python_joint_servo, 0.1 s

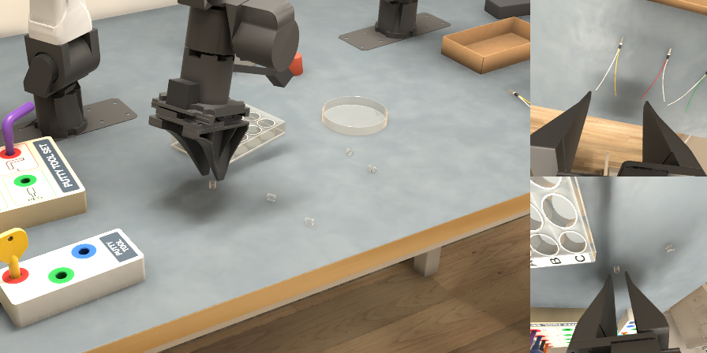R joints 23 -1 126 54 108 92, 300 -208 827, 14 -28 -95, 93 36 3, 19. L joints 1 26 75 81 90 -1, 398 295 912, -3 -1 -100, 4 100 -1, 75. Camera 1064 -676 1386, -69 49 -54, 57 82 2
right.servo_j([0.408, -0.016, 2.204, 0.935, 1.884, 1.610])
right.gripper.move(0.019)
left.servo_j([0.015, 0.458, 1.301, 1.412, 1.563, -0.024])
left.gripper.move(0.075)

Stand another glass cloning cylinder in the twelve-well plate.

right.servo_j([0.408, 0.014, 2.204, 0.929, 1.887, 1.610])
